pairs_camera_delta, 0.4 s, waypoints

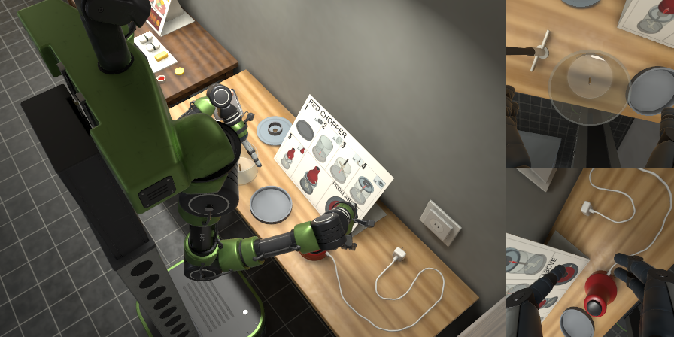R 292 181 1348, 39 40 83, -24 91 -33, 70, tips 0 -44 146, 12 43 147, -12 43 147. L -50 -65 1620, 4 57 82, 69 57 -43, 126, tips 0 103 127, 12 -100 130, -12 -100 130. Base. Camera 2217, -4 -57 -82

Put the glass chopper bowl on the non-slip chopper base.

R: position x=-101 y=-17 z=+54 rotation rx=-13.3 ry=-27.2 rz=-5.9 grip=+2 thumb thumb_x=+0 thumb_y=-1 thumb_z=+0 index index_x=+0 index_y=+1 index_z=+0 middle middle_x=+0 middle_y=+1 middle_z=+0 | L: position x=+0 y=+0 z=+0 thumb thumb_x=+0 thumb_y=+0 thumb_z=+0 index index_x=+0 index_y=-3 index_z=-2 middle middle_x=+0 middle_y=-3 middle_z=-2 | base forward=+0 left=+0 turn_left=+0.0
